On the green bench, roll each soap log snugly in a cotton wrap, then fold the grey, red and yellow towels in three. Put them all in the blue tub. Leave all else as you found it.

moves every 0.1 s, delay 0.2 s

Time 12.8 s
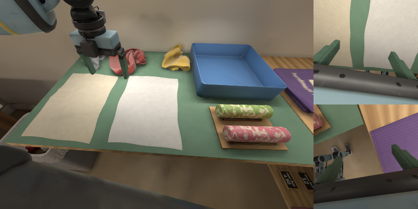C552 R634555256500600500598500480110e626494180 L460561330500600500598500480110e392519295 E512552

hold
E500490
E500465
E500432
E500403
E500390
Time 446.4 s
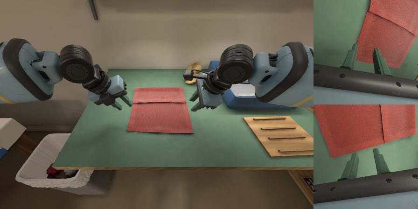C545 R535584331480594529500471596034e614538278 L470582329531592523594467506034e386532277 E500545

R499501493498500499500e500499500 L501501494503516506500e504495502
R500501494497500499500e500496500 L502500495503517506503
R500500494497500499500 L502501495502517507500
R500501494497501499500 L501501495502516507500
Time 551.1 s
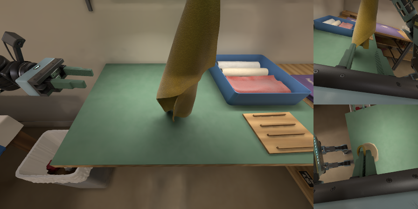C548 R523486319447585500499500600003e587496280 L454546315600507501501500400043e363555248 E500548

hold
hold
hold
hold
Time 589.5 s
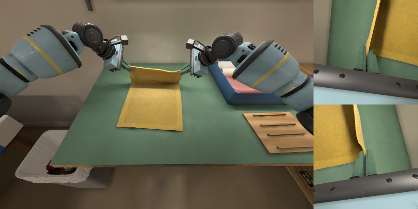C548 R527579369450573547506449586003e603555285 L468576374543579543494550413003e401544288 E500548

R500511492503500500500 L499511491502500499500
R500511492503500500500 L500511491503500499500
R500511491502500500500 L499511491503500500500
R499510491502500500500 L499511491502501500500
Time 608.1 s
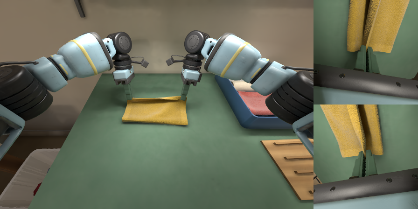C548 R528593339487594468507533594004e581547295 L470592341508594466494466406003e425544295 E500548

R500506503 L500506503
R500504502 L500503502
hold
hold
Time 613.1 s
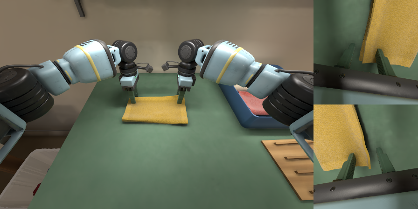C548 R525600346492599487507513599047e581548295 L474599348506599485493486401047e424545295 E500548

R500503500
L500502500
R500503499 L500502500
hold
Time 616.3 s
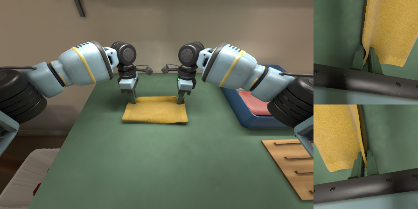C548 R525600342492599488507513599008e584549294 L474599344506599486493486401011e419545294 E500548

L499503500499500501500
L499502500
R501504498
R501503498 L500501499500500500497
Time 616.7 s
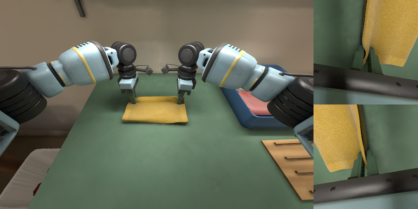C548 R525600341492599488507513599008e584549294 L474599344506599485493486401011e419545294 E500548

R501502498 L500500499
R501501499 L499499500
R501500499 L499497500
R501497498 L499494499
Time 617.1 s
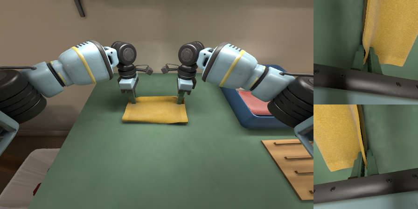C548 R525600341492599487507513599007e584549294 L474599343506599485493486401010e419545294 E500548

R501493498501500500500 L500492498501500500500
R500490497 L500489497
R500487496501499499500 L500487496502499500500
R500485496501499499500 L500485495
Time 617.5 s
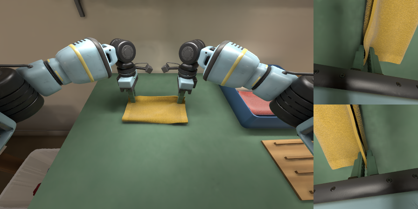C548 R525597340492599488507513599007e585547293 L474595342506599486493487401010e418543294 E500548

R500483495502499500500 L500484494502500501500
R500482493502499500500 L500482493503500501500
R500481491502499499500 L500480491503499500500
R500480490503499499500 L500479490503499500500e491487497
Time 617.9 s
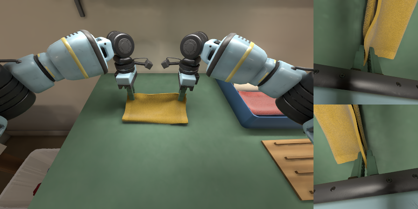C548 R525590338493599491506510599007e587544293 L474588340505599490493490401010e414540293 E500548

R500480489503499499500 L500480489503499500500e490486496
R500480489503499499500 L500480488503499501500
R500480489503499499500 L500481487503499501500
R500480488503499500500e506487498 L500480487503499500500
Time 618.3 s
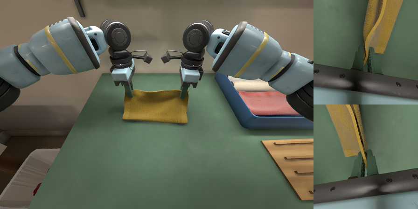C548 R525581333494600495505505600007e590540292 L474580335505600495495495400010e410535292 E500548

R500481488503498500500 L500480487502498500500
R500480488503498499500 L501480487502498500500
R500480488503499499500 L501480487503499500500
R500481487502499500500 L500481487503499500500
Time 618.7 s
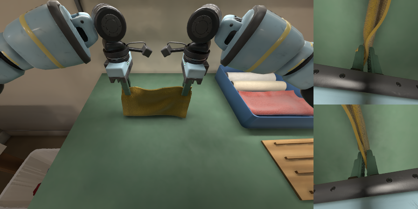C548 R525572328495600500503500600007e593535291 L474571329505600499497499400010e407530290 E500548

R500481487502499500500 L500481486503499500500
R501481487503499500500e507483495 L501482486502499500500
R501481487503498500500 L501481486502499500500
R500481487503498500500e506480494 L501481486503499500500
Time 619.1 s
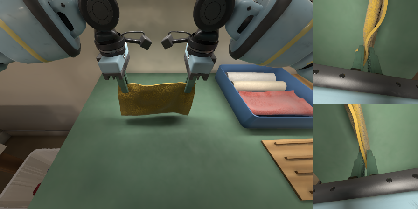C548 R525565322495600504502496600007e596530289 L474563323505600504499504400010e404527288 E500548

R500482487502499500500 L501482487503499500500
R501481488502499500500 L501480488502499500500
R501482488502499500500e504485494 L501482488502499500500
R501483489502500500500e504479491 L501483489e500490497
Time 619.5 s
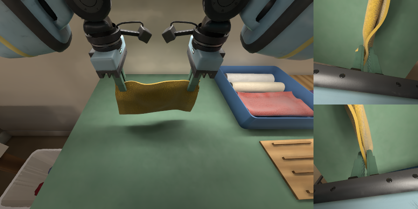C548 R525558317495600507500493600007e598525288 L474556318505600508500508400010e403523287 E500548

R501484490502500500500e503483493 L501484490501500500500e499487495
R500485492e502489495 L501484491502500500500e500489497
R500488493501500500500 L501488493e500494498
R500490495501500500500 L500491494
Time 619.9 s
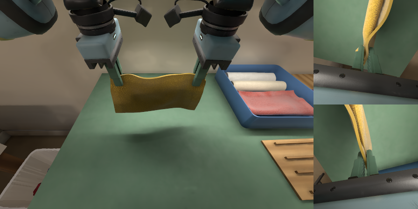C548 R526549312495599510499490599007e599516284 L475547313505599511501511401010e403517285 E500548

R500492495 L500492495501500500500
R500496497501500500500
hold
hold
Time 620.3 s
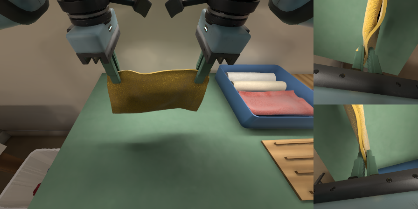C548 R526545310495599511500489599007e599514284 L475544310505599512500512401010e403515284 E500548

hold
hold
hold
hold
hold
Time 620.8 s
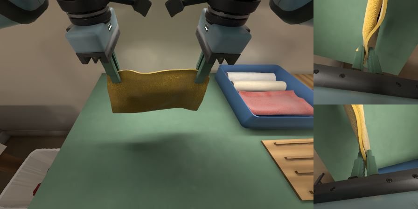C548 R526545310495599511500489599007e599514284 L475544310505599512500512401010e403515284 E500548

hold
B500498500
B500495500
L501499500 B500491500
B500488500
B500484500
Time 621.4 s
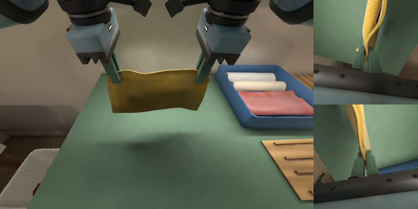C548 R526546310495599511500489599007e600514284 L475544310505599512500512401010e404515284 E500548

B500480500
B500477501
R502500500 B500474501
B500471500
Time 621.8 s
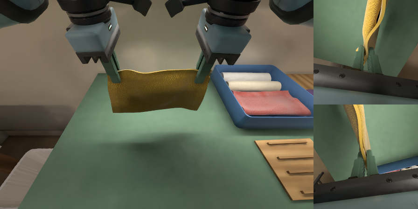C548 R526546310495599511500489599007e601514284 L475544310505599512500512401010e404515284 E500548

B499469500
B499467500
B500466501
B500464501
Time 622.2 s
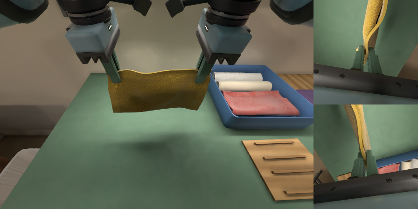C548 R526546310495599511500489599007e602514283 L475544310505599512500512401010e405515284 E500548

B500462500
B500462500
B500462501
B500462501
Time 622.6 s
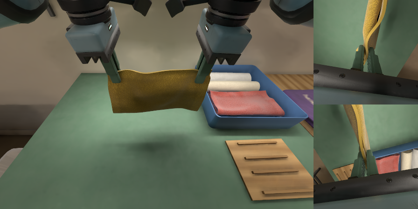C548 R526546310495599511500489599007e601514283 L475544310505599512500512401010e405515284 E500548

B500462500
B500463500
B500464501
B500466501
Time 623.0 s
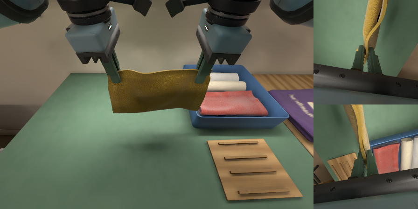C548 R526546310495599511500489599007e601514284 L475544310505599512500512401010e405515284 E500548

B499468500
B499470500
B500473500
B500475500
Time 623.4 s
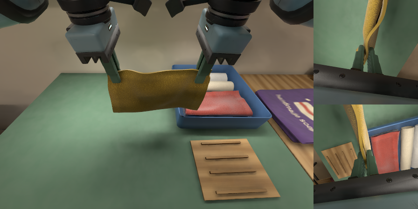C548 R526546310495599511500489599007e601514283 L475544310504599512500512401010e404515284 E500548

B500478500
B500482501
B500485501
B500489500
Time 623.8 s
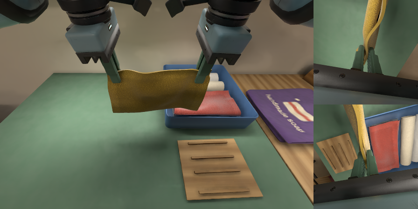C548 R526546310495599511500489599007e600514284 L475544310504599512500512401010e403515284 E500548

B500493500
B500496500
hold
hold
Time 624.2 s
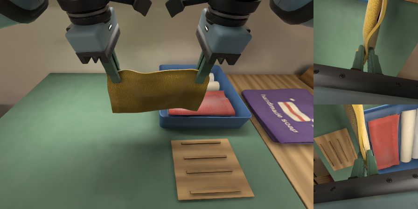C548 R526546310495599511500489599007e599514283 L475544310504599512500512401010e403515284 E500548

hold
hold
hold
R501500500 L501500500
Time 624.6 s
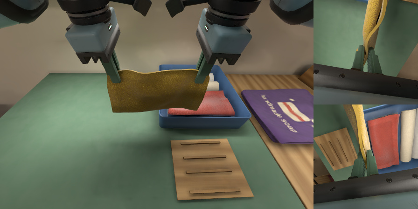C548 R526546310495599511500489599007e600514283 L475544310505599512500512401010e403515284 E500548

R505499500 L505500500
R510499501 L510499501
R514499502 L515499502
R517498502 L517499502
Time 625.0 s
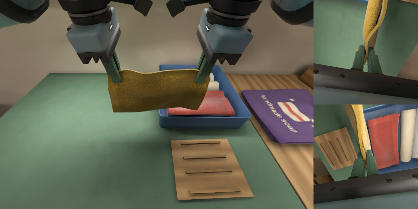C548 R527545310495599511500489599007e601515283 L477544310505599512500512401010e405515285 E500548

R521498502 L520500502
R524499503 L523500503
R525499504501500500500 L526500504501500499500
R526499504 L526500505
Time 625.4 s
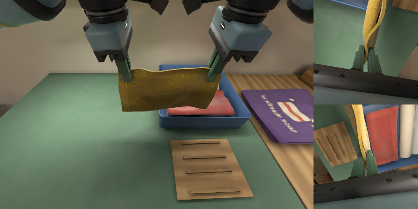C548 R536545311495599511500489599007e608517280 L485543311504599512500512401010e413514288 E500548

R526499505e518503487 L526499505e524496505
R526500505 L526500505e524494503
R526500505501500500500 L526501505501501500500
R526502506 L526502506502501500500
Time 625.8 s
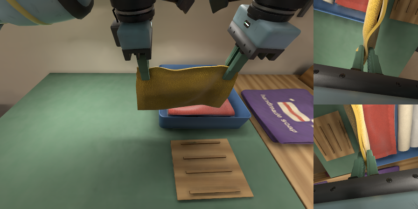C548 R547544313495599512500488599007e615518275 L496543314505599512500512401010e423512290 E500548

R525503507502500500500 L525503507
R525504507 L525505507
R525506507502500500500 L524506508502500500500
R524509508 L523508508
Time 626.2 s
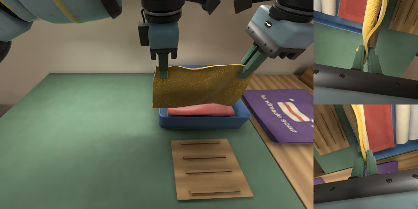C548 R558545316495599514500486599007e622522270 L507544316505599513500513401010e434512291 E500548

R521511509 L521511508
R517513510501500500500 L517513509502500499500
R512515508 L512515508e510504501
R507516506e505504495 L507516506
